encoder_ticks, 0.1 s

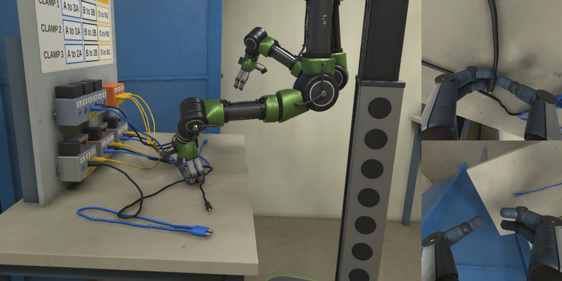R joints 6 -17 137 -37 -95 -102, 399 -311 222, 34 2 -94, -3 100 1, 26, tips 0 -22 130, 12 21 130, -12 21 131. L joints 25 -9 95 40 -75 114, 405 284 1, -9 -11 -99, 79 -61 0, 9, tips 0 16 129, 12 -7 131, -12 -14 130. Torso joints 770. Base. Camera 23 1288 405, 29 -92 -25, -95 -30 1
2113,1859,3610,1633,972,889,26,0,-22,130,12,21,130,-12,21,131,2328,1945,3126,2503,1195,3341,9,0,16,129,12,-7,131,-12,-14,130,770,0,0,2048

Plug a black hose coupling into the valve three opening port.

2113,1859,3610,1632,971,889,25,0,-22,130,12,21,130,-12,21,130,2327,1947,3120,2505,1195,3339,8,0,16,130,12,-3,131,-12,-14,130,770,0,0,2048
